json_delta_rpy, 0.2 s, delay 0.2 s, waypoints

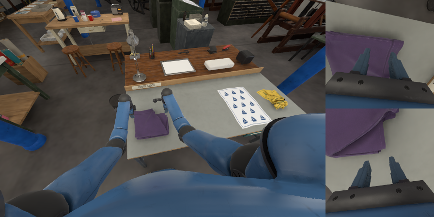R 626 -143 975, 10 -1 -99, 99 0 10, 45. L 627 141 976, 10 -1 -99, 99 0 10, 46. Base. Head -11 55. Camera 101 -12 1755, 56 -11 -82, -20 -98 0

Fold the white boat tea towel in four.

{"right": {"position": {"x": 0.1, "y": -1.5, "z": -1.0}, "rotation": {"roll": 0.4, "pitch": -0.2, "yaw": 0.0}}, "left": {"position": {"x": -0.3, "y": -1.3, "z": 0.1}, "rotation": {"roll": 0.1, "pitch": -0.2, "yaw": 0.0}}, "base": {"forward": 0.0, "left": -29.9, "turn_left": 0.0}}
